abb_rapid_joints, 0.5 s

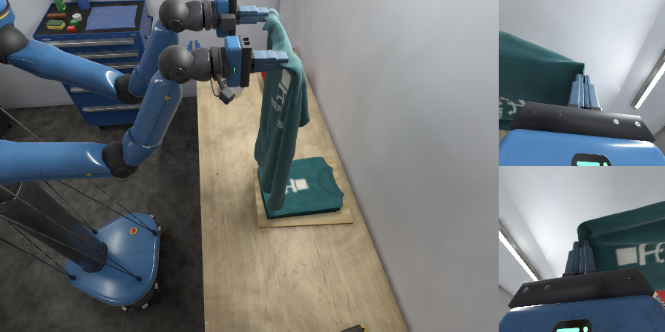R joints -9 64 85 -8 -62 -86, 833 -117 1631, 100 5 -4, -4 0 -100, 4. L joints -15 65 84 -20 -63 -80, 824 84 1632, 100 5 -4, 4 0 100, 3. Torso joints 845. Base. Camera 684 -647 1991, 10 58 -81, 99 -13 3
T_ROB_R: MoveAbsJ [-9.4,64.5,84.9,-7.6,-61.8,-86.0], vmax, fine, tool0;
T_ROB_R: g_MoveTo 4.0;
T_ROB_L: MoveAbsJ [-15.3,65.0,84.0,-20.2,-63.0,-80.0], vmax, fine, tool0;
T_ROB_L: g_MoveTo 2.9;
Set_torso [845.2];
Set_base [0.0,0.0,0.0];

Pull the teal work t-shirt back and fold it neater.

T_ROB_R: MoveAbsJ [-9.0,67.5,78.0,-7.4,-57.5,-86.0], vmax, fine, tool0;
T_ROB_R: g_MoveTo 0.0;
T_ROB_L: MoveAbsJ [-14.7,67.7,77.3,-20.4,-58.4,-78.5], vmax, fine, tool0;
T_ROB_L: g_MoveTo 0.0;
Set_base [0.2,0.0,0.0];
